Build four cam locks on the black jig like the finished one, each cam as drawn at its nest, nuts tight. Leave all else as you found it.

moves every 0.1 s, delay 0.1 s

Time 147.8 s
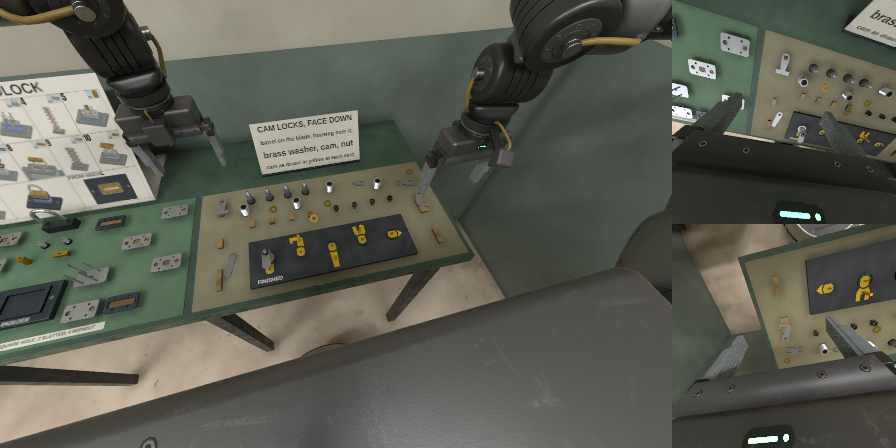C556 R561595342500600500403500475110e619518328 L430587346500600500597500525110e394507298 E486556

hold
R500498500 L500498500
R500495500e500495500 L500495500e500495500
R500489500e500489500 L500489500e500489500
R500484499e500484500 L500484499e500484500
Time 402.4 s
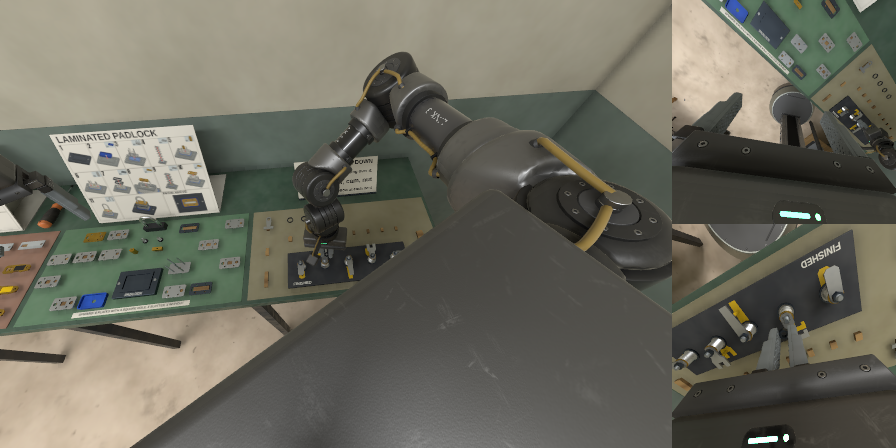C558 R495669333500600500400500506012e530565369 L383587304500600500581500558110e375502244 E464558

R499503498500496500500
R500501499
hold
hold
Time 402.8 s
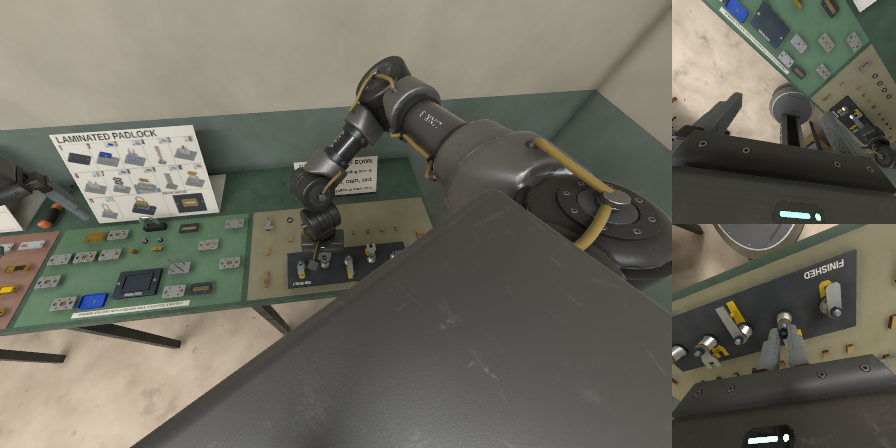C558 R494670331500600500400500497012e528566368 L383587304500600500581500558110e375502244 E464558

R500502500
R500504500
R501504500
R500504500
R500503500
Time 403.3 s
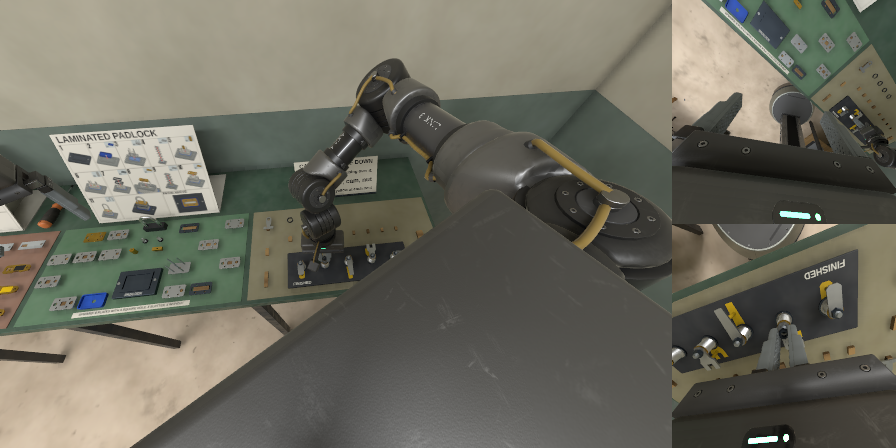C558 R494672331500600500400500497012e528567368 L383587304500600500581500558110e375502244 E464558

R500502500
hold
hold
hold
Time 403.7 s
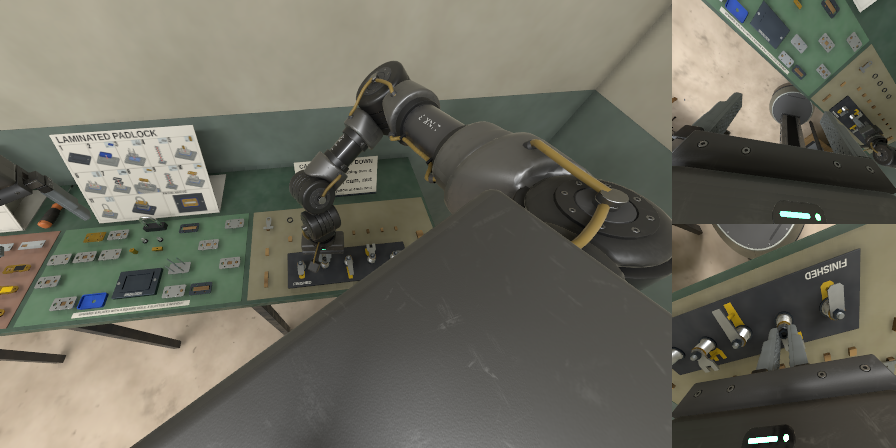C558 R494673331500600500400500497012e528568368 L383587304500600500581500558110e375502244 E464558

R500502500
R500503500
R500503500
R500503500500501500500
R501502500500510500500
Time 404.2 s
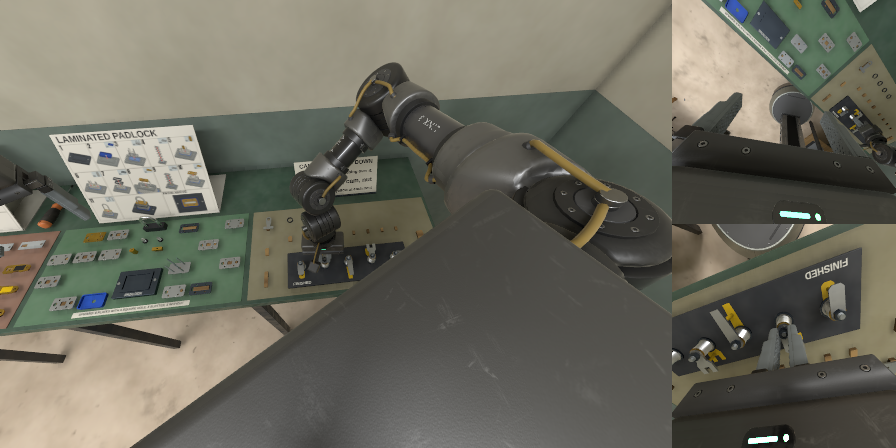C558 R494674331500600500400500497012e528568368 L383587304500600500581500558110e375502244 E464558

R501501500500522500500
R501501500500539500500
R500501500500553500500
R500501500500559500500e506509499
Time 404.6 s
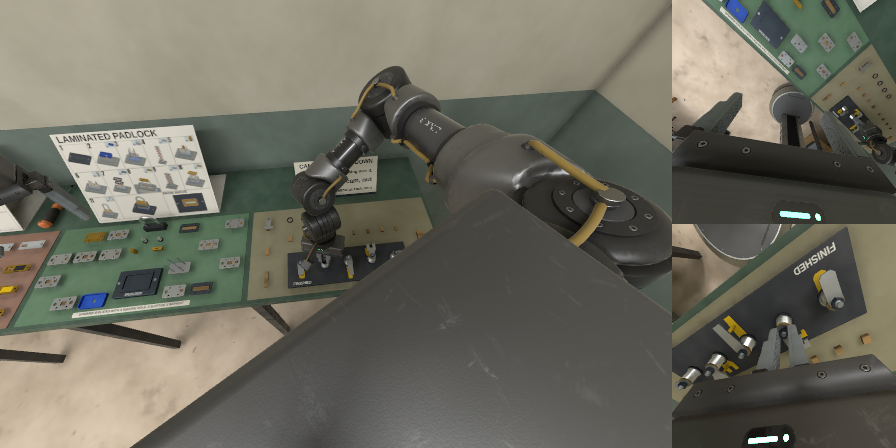C558 R494674331500600500404500529012e530570368 L383587304500600500581500558110e375502244 E464558

R500501500500560500500
R500501500500560500500
R500501500500561500500e506508499
R500501500501561500500
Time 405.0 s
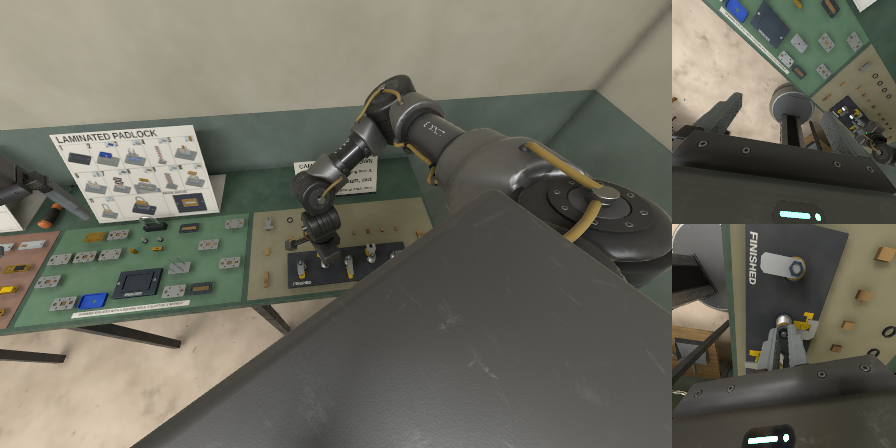C558 R494674331500600499460501592012e533574368 L383587304500600500581500558110e375502244 E464558

R500501500501561500500
R500501500500561500500
R500501500500561501500e505507498
R500501500500561500500
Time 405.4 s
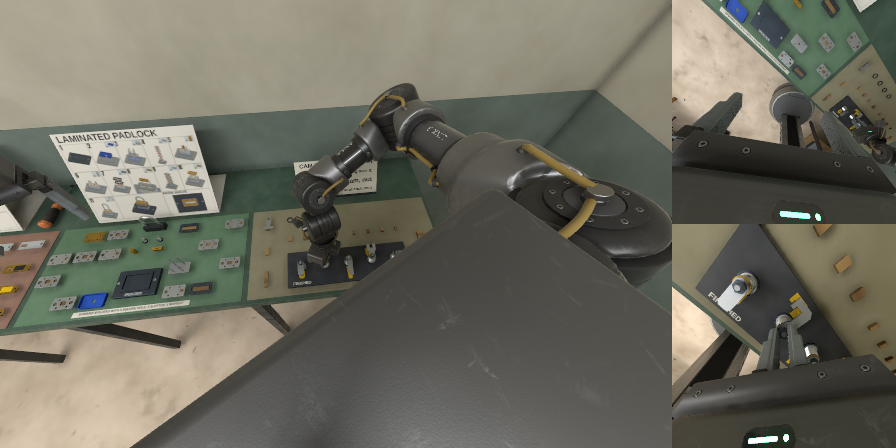C558 R494674331500600500546500589012e535577367 L383586304500600500581500558110e375502244 E464558

R500501501500561500500
R500501501500560500500
R500501500501560500500
R500501500501560499500e497502499
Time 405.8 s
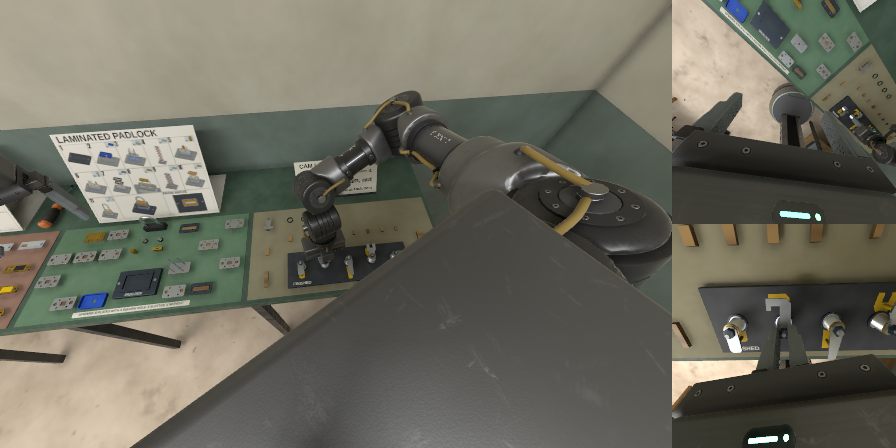C558 R494674331500600499598501521012e538580366 L383587304500600500581500558110e375502244 E464558

R500501500500560500500e495495501
R500501501500560500500
R500501501500560500500
R500501501500560500500e500500500
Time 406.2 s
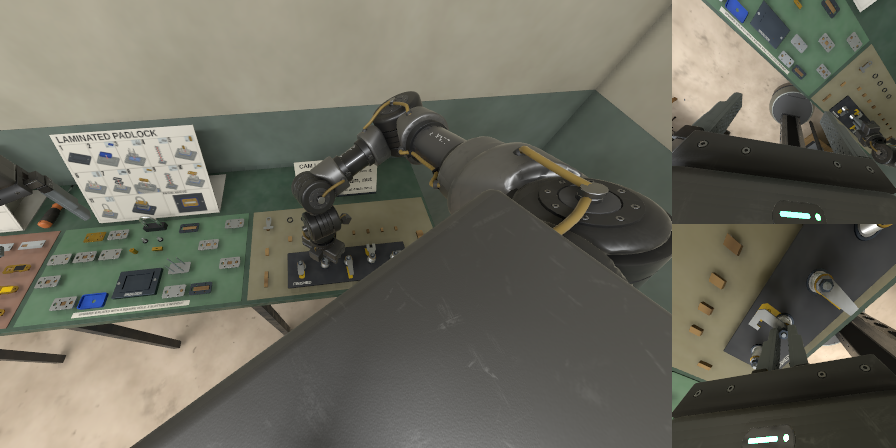C558 R494674331500600500578500438012e537581366 L383587304500600500581500558110e375502244 E464558

R500501501500560500500e497496501
R500501501500560500500
R500501501500558500500
R500501501500546500500
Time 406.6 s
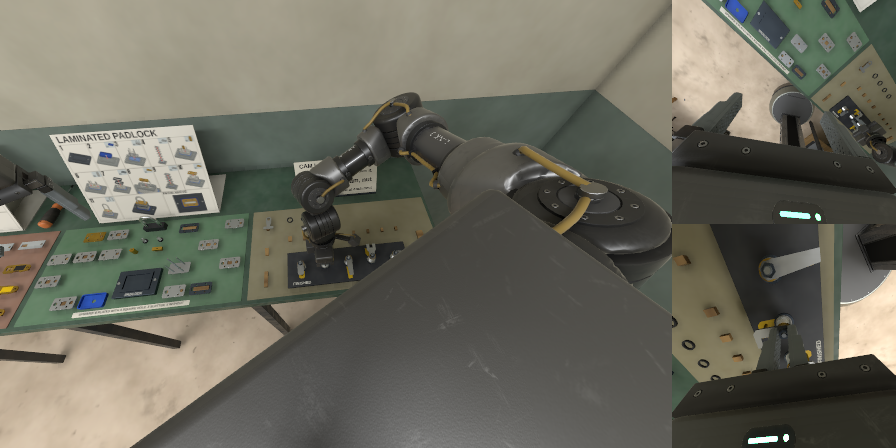C558 R494674331500600500501500400012e537581366 L383586304500600500581500558110e375502245 E464558

R500501500500532500500e501503499
R500501500500516500500
R500501500500506500500
hold
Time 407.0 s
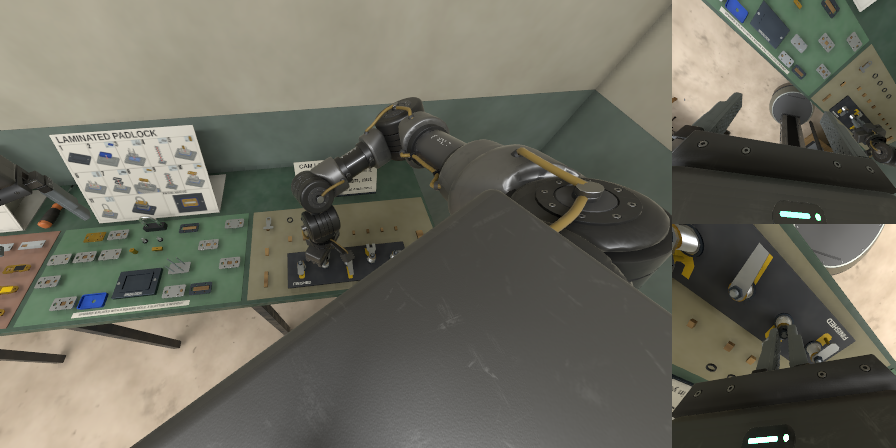C558 R494674331500600500453500412012e538583366 L383586304500600500581500558110e375502244 E464558

hold
R500501501500499500510
R500501501500499500507
hold
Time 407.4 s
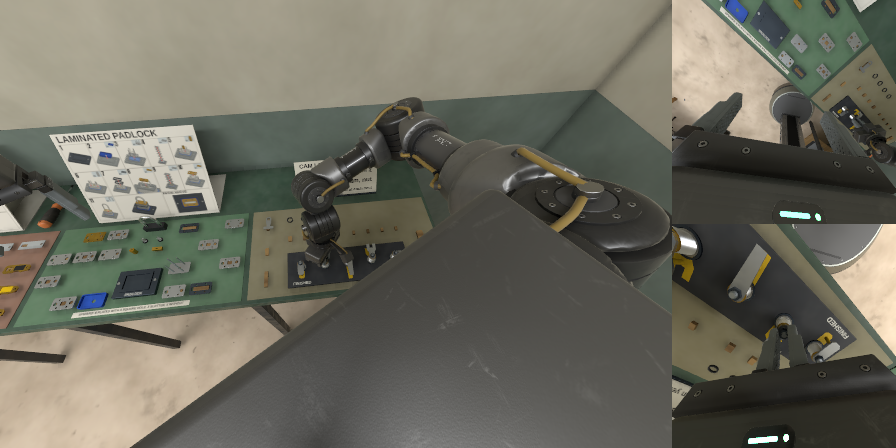C558 R494674331500600500452500412021e538583366 L383586304500600500581500558110e375502244 E464558

hold
R500500499500498500500
R500499499500489500500
R500499499500478500500
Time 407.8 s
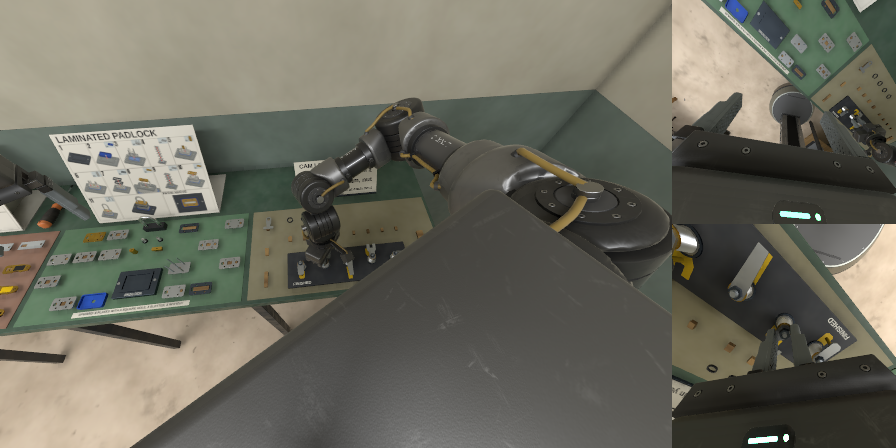C558 R494674331500600500458500409019e538583365 L383586304500600500581500558110e375502244 E464558

R500500500500461500500
R500500500500448500500e496493502
R500500500500442500500
R500500500500440500500
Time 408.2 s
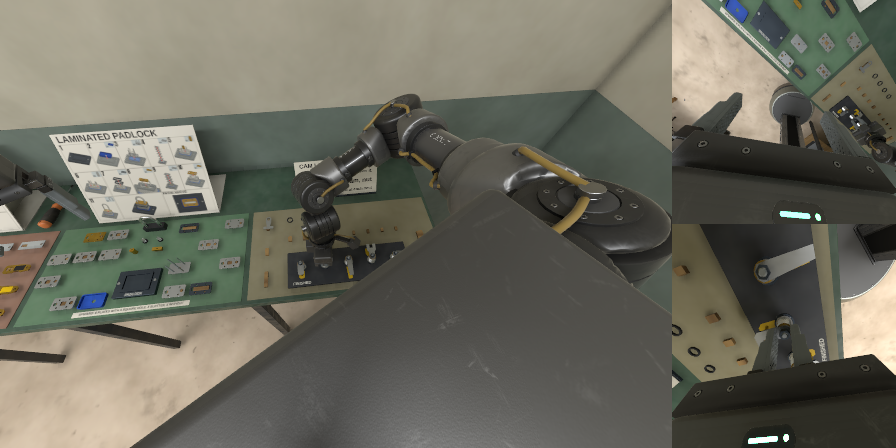C558 R494674331500600500515500401019e537581366 L383587304500600500581500558110e375502244 E464558

R500500500500440500500e495492502
R500499500500440500500
R500499500500440500500
R500500500500440500500e494491502
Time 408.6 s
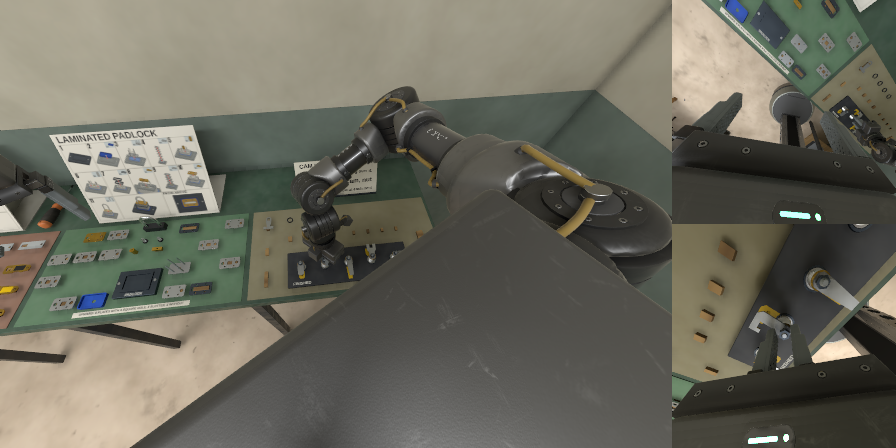C558 R494674331500600500586500449019e535578367 L383587304500600500581500558110e375502244 E464558

R500500500500440500500
R500500500500440500500
R500500499500440500500e495491502
R500499500500440500500
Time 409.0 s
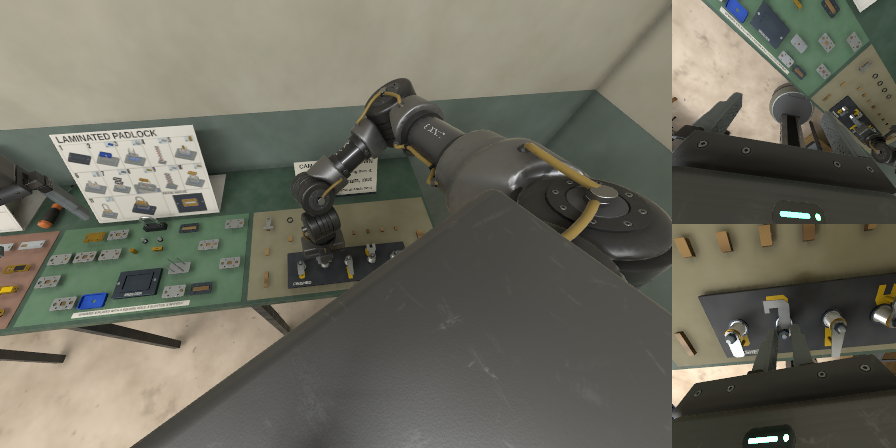C558 R494674331500600500594500534019e533575367 L383587304500600500581500558110e375502244 E464558

R501499500500440500500
R501500500499440500500e494490501
R500500500500440500500
R499500500500440500500
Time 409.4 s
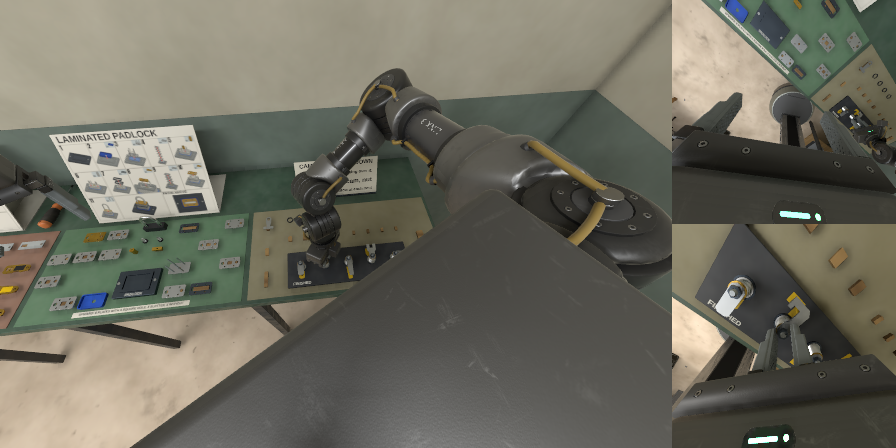C558 R494674331500600500534500594019e530571368 L383587304500600500581500558110e375502244 E464558

R500500499500440500500
R501500500500440500500e501500500
R500499500500439500500
R500500500500440500500e499499500
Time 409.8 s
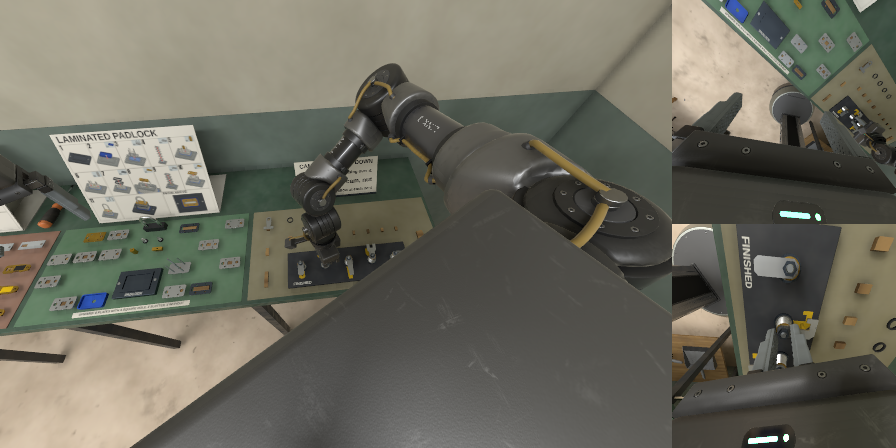C558 R494674331500600500449500586019e528569368 L383587304500600500581500558110e375502244 E464558

R500500500500440500500e502502500
R500500499500442500500
R500499500500453500500
R500500500500469500481
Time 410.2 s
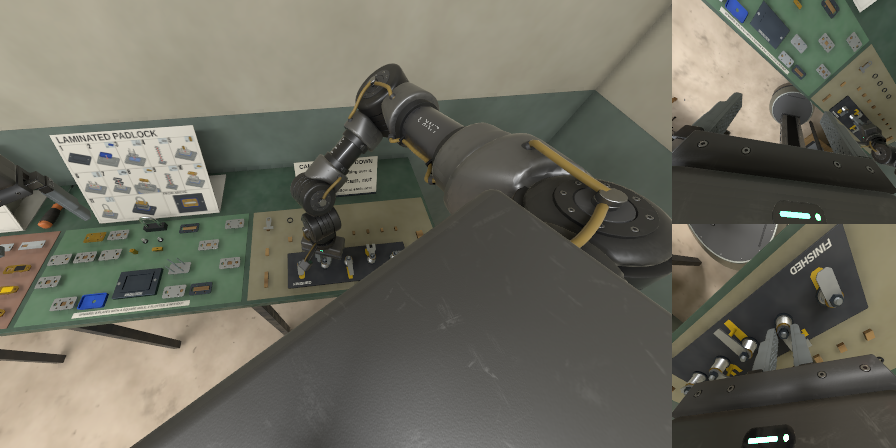C558 R494674331500600500402500518019e528569368 L383587304500600500581500558110e375502244 E464558

R500500500500484500500
hold
hold
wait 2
R500500500500510500500
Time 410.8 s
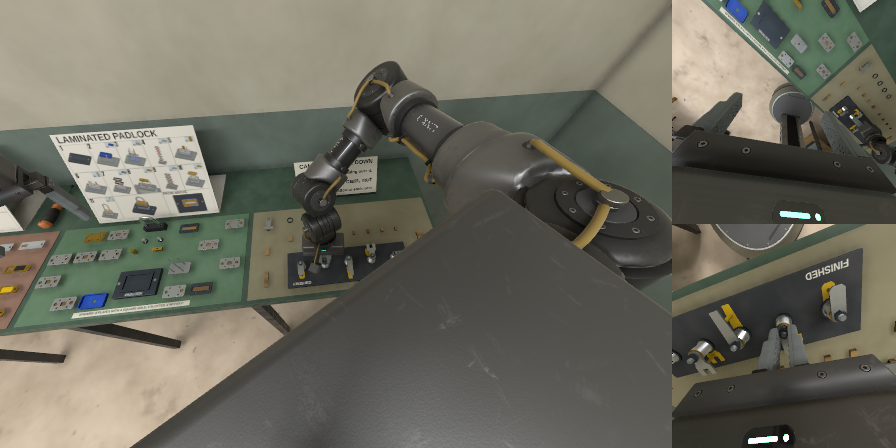C558 R494674331500600500400500497012e527568368 L383587304500600500581500558110e375502244 E464558

R500500500500523500500
R500500500500540500500
R500500500500553500500
R500500500500558500500
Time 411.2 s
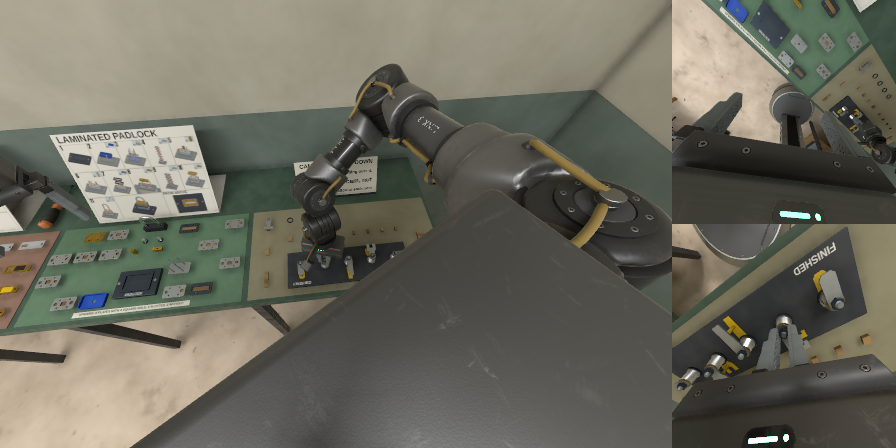C558 R494674331500600500404500529012e528569368 L383587304500600500581500558110e375502244 E464558

R500500500500560500500
R500500500500561500500e506507500
R500500500500560500500
R500500500500560500500
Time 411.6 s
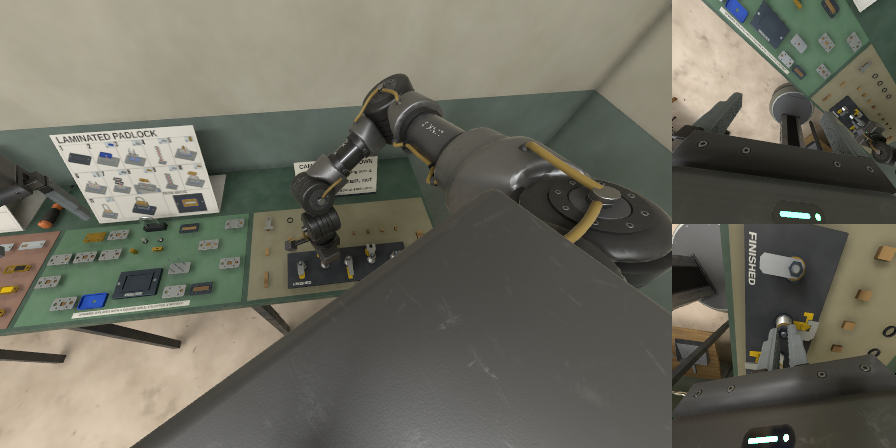C558 R494674331500600500461500592012e531573367 L383587304500600500581500558110e375502244 E464558

R500500500501560500500
R500500500501560500500e505507499
R500500500500560500500
R500500500500560500500
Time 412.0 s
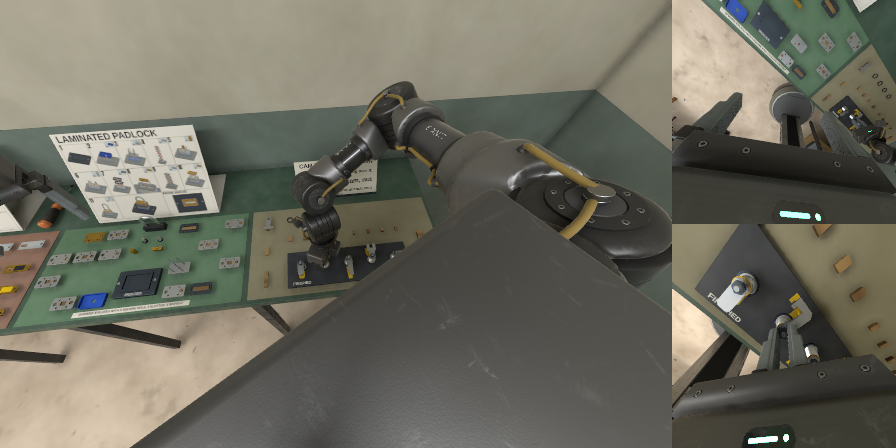C558 R494674331500600500546500589012e534576367 L383586304500600500581500558110e375502244 E464558

R500501500501559500500
R500501501501560500500e503506499
R500500501500560500500
R500500500500559500500
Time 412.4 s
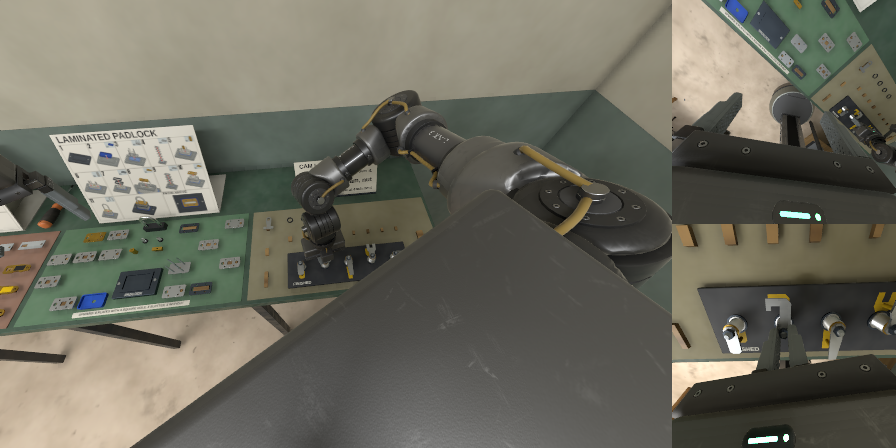C558 R494674331500600500598500520012e536580366 L383587304500600500581500558110e375502244 E464558

R500500500500560500500
R500500500500560500500e498497500
R500501500500560500500
R500500500501560500500e500501500
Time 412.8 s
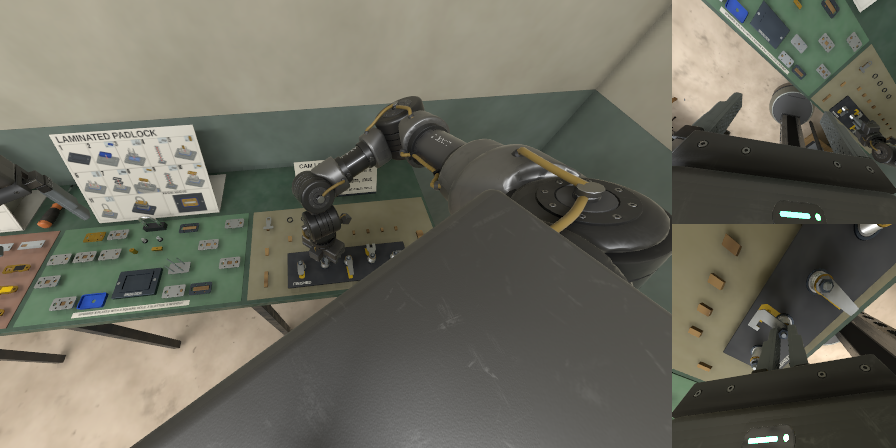C558 R494674331500600500571500429012e537581366 L383587304500600500581500558110e375502244 E464558

R500500500501560500500e498500500
R500500501500560500500e497496501
R500501501499558500500
R500500500500546500500
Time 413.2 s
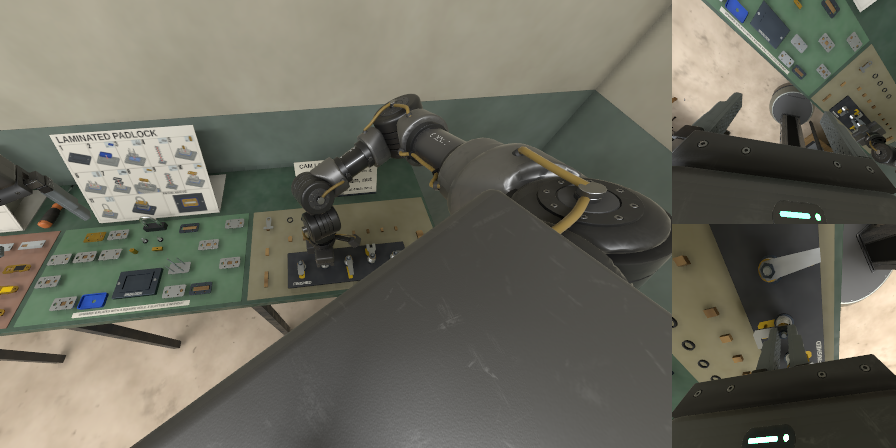C558 R494674331500600500490500400012e538581366 L383587304500600500581500558110e375502244 E464558

R500500500501531500500
R500500500500516500500
R500500500500506500500
hold
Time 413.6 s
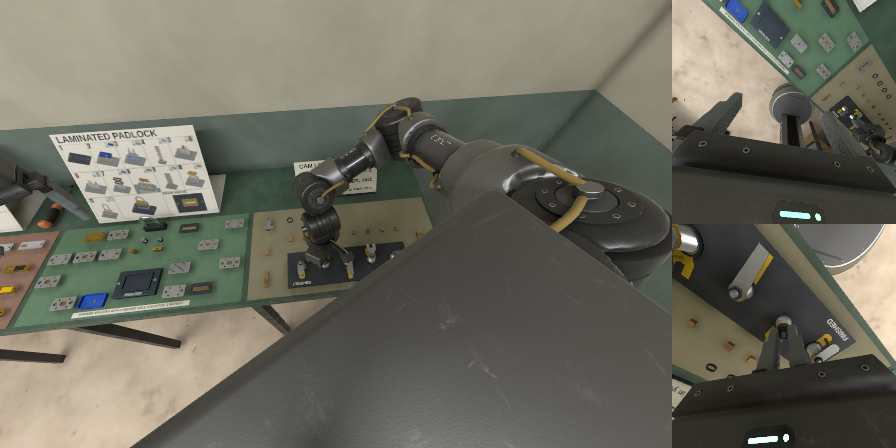C558 R494674331500600500454500411012e538583365 L383587304500600500581500558110e375502244 E464558

hold
R500500500500500500510
R500500500500500500507
hold
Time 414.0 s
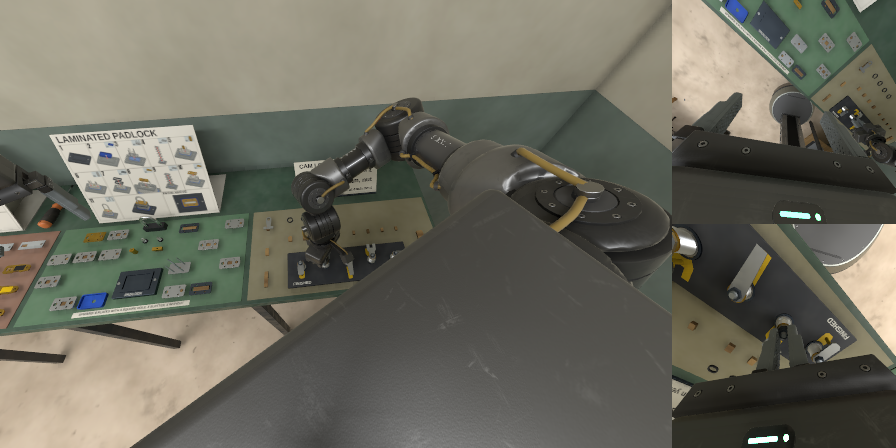C558 R494674331500600500452500412016e538583365 L383587304500600500581500558110e375502244 E464558

hold
R500500500500497500500e498496501
R500500500500481500500
R500500500500464500500
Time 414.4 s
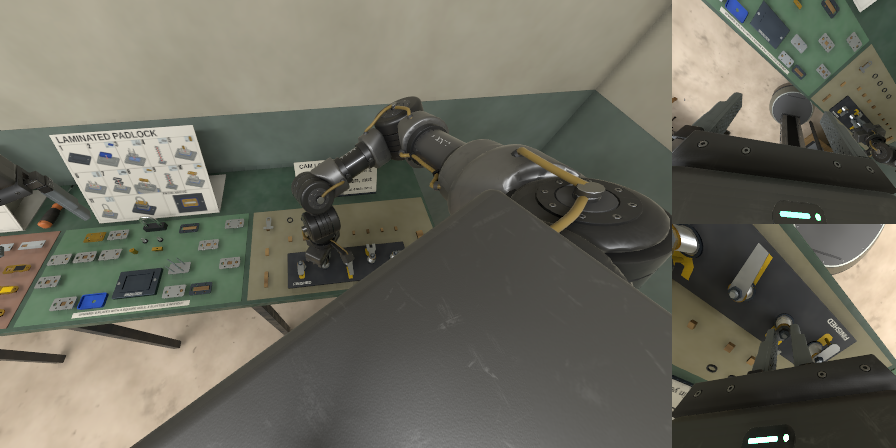C558 R494675331500600500457500410019e538582366 L383587304500600500581500558110e375502244 E464558

R500500500500451500500
R500500500500444500500e495492502
R501500500500441500500
R500499500500440500500
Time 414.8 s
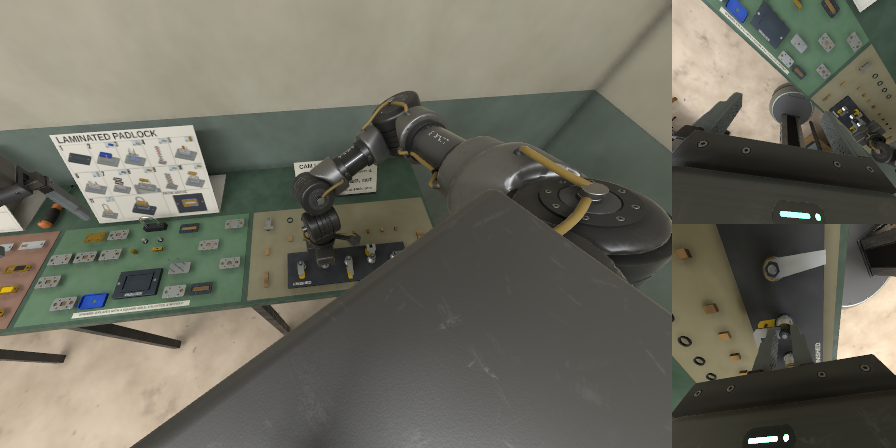C558 R494675331500600500528500404019e536580366 L383587304500600500581500558110e375502244 E464558

R500499499500439500500
R500500500500439500500e493491502
R500500500500441500500
R500500500500440500500
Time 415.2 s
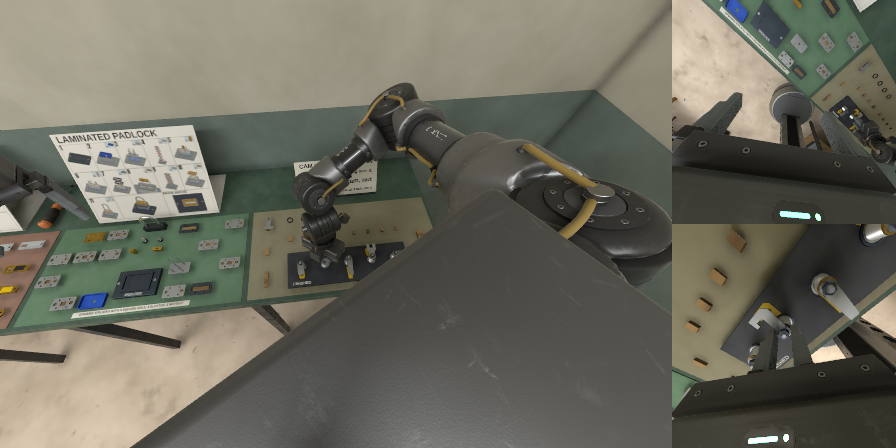C558 R494674331500600500596500472019e533575367 L383586304500600500581500558110e375502244 E464558

R500500500500440500500e494491501
R500500500500440500500
R500499500500441500500
R501500500500441500500e492491500
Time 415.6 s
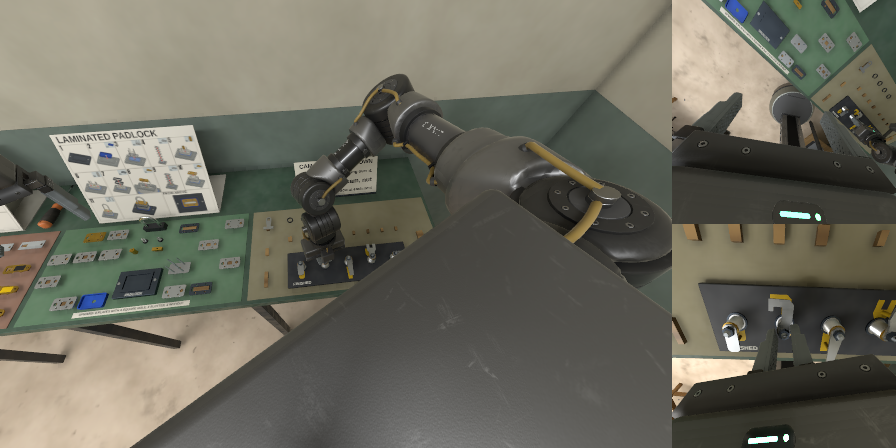C558 R494675331500600500588500547019e531573367 L383587304500600500581500558110e375502244 E464558

R500500500500440500500
R500500500500440500500
R500499500500440500500
R500499500500442500500e501501500
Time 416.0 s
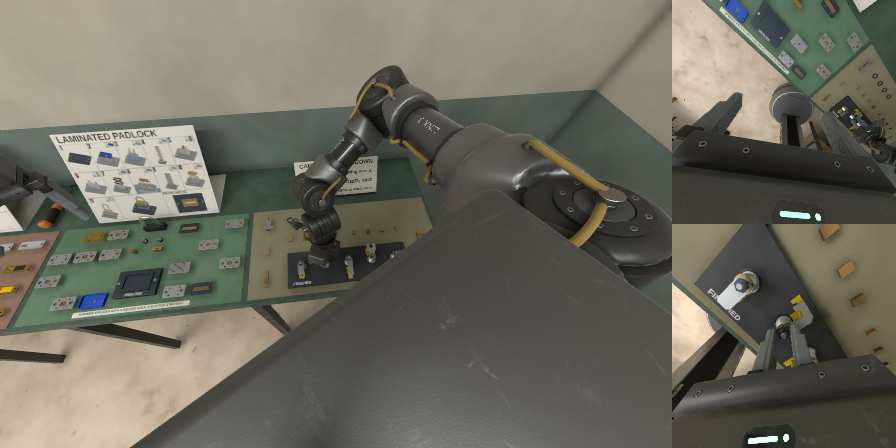C558 R494674331500600500520500598019e528569368 L383587304500600500581500558110e375502244 E464558

R500500499500446500500
R501500500500455500481
R500500500500473500500
R500500500
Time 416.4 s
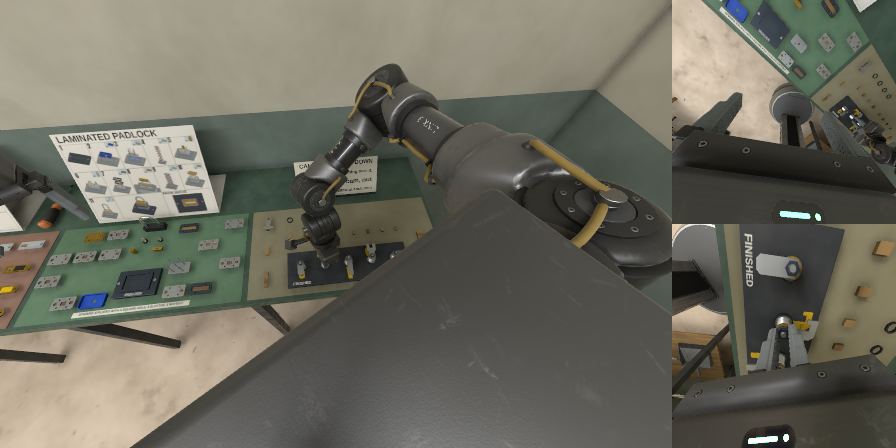C558 R494674331500600500450500587013e528569368 L383587304500600500581500558110e375502244 E464558

hold
R500500500499503500500
R500500500500518500500
R500500500500536500500
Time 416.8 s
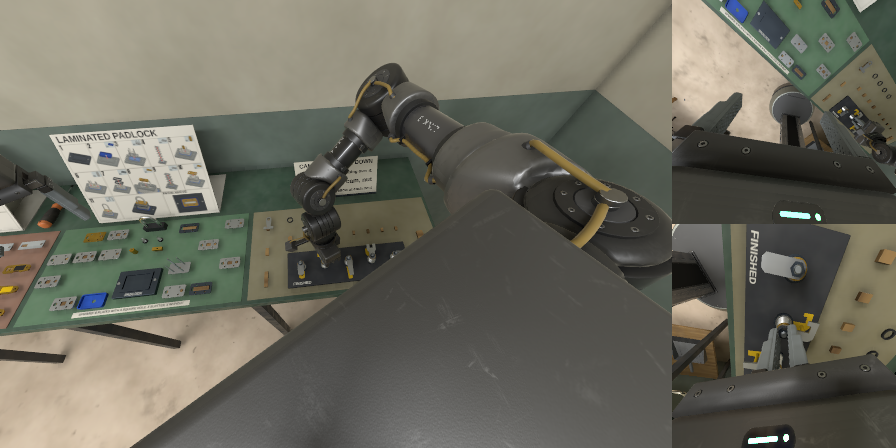C558 R494674331500600500451500587012e528568368 L383587304500600500581500558110e375502244 E464558

R500500500500549500500e506506500
R500500500500556501500
R500500500501559500500
R499500500500560500500e505508499
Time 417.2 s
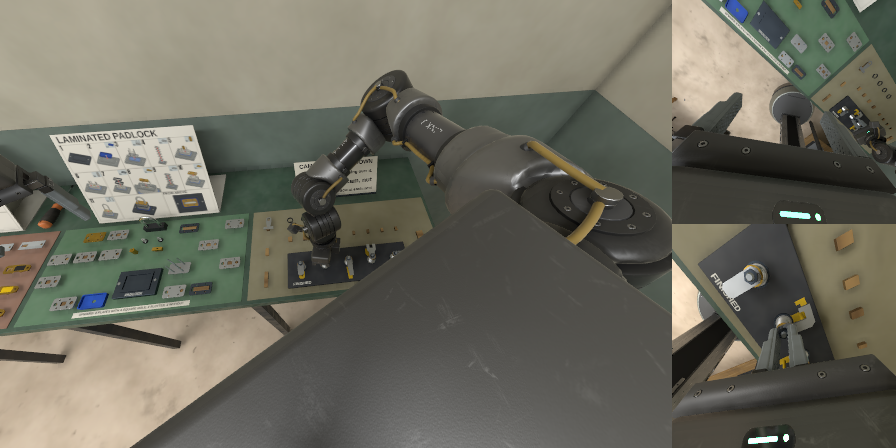C558 R494674331500600500533500594012e531573368 L383587304500600500581500558110e375502244 E464558

R499500500500561500500
R500501500500560500500
R500501500501560500500
R500500501501560500500e505507499
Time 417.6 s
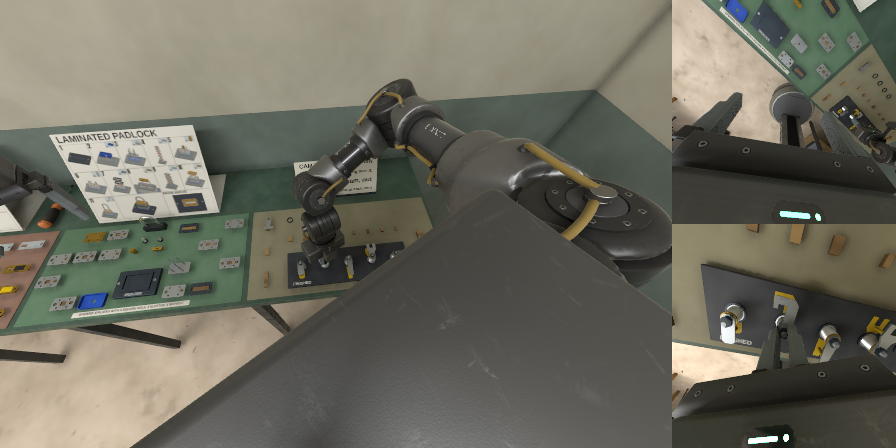C558 R494674331500600499590500544012e533575367 L383587304500600500581500558110e375502244 E464558

R500500501500560500500
R500501501500560500500
R500501500501560500500e504507499
R500501500501559500500
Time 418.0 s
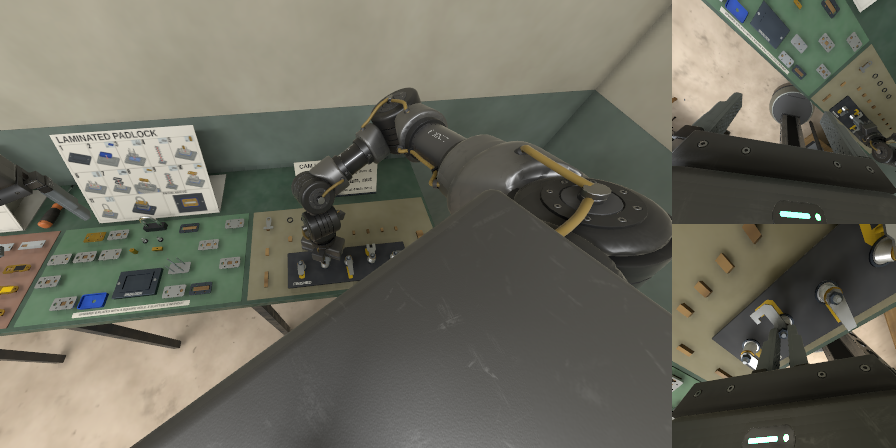C558 R494674331500600500591500458012e536579367 L383587304500600500581500558110e375502244 E464558

R500501500500560500500
R500501501500560500500
R500501500500560500500e501501500
R500501500500559500500e496495501
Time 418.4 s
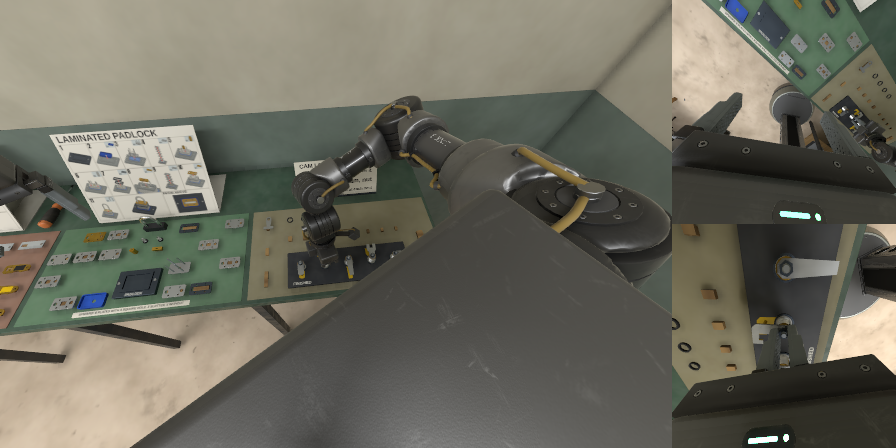C558 R494674331500600500526500403012e538582366 L383587304500600500581500558110e375502244 E464558

R500501500500554500500
R500501500500545500500
R500501500500527500500
hold
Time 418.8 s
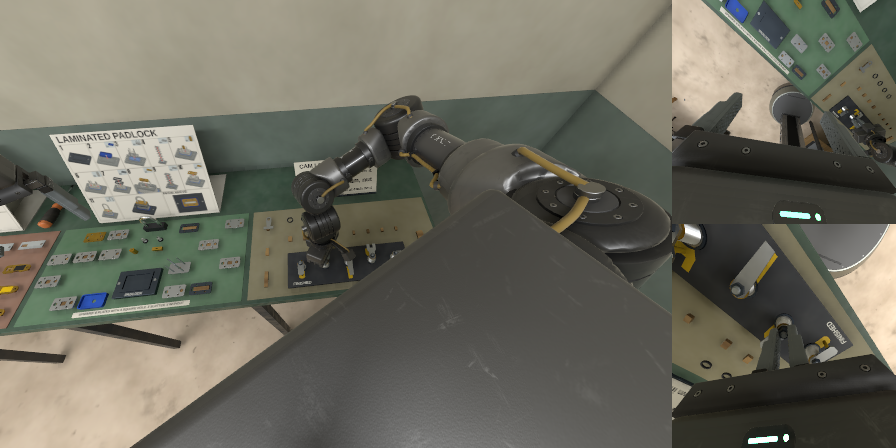C558 R494674331500600500456500410012e538582366 L383587304500600500581500558110e375502244 E464558

hold
hold
R500501500500500500510
R500501500500500500507
hold
